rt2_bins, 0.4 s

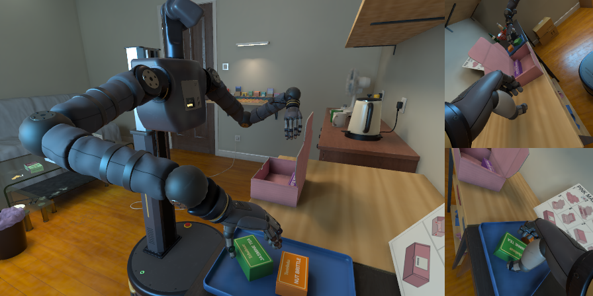R 509 -399 797, 12 12 -99, 70 70 17, 72, tips 15 4 124, 21 91 126, 4 91 126, -13 91 122, -27 91 109. L 475 239 882, 11 -16 -98, -11 98 -17, 28, tips 15 -25 124, 21 -69 125, 4 -68 125, -12 -69 121, -27 -71 109. Base. Camera 631 -799 1154, -41 86 -31, 91 43 -1

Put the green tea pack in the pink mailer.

0 128 128 117 128 128 128 62 128 128 128 128 128 128 128 128 128 128 128 128 128 128 128 128 128 128 128 128 128 181 128 128 128 128 128 128 128 128 128 128 128 128 128 128 128 128 128 128
